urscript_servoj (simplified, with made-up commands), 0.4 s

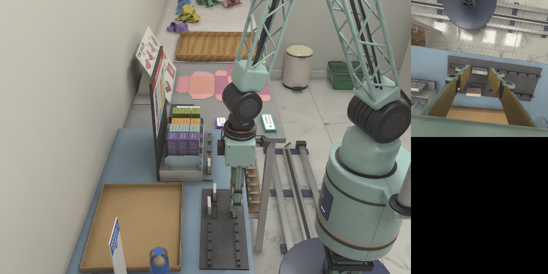R joints -19 24 142 0 14 19, 470 152 66, 0 0 -100, 1 100 0, 56. Torso joints 63. Camera 556 1067 914, 1 -83 -56, -100 -1 0
servoj([-0.3333, 0.4235, 2.4741, 0.0022, 0.2438, 0.3391])
rq_move(174)
set_torso([0.063])

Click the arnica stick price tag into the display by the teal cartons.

servoj([-0.3344, 0.4508, 2.4805, 0.0046, 0.2113, 0.3473])
rq_move(199)
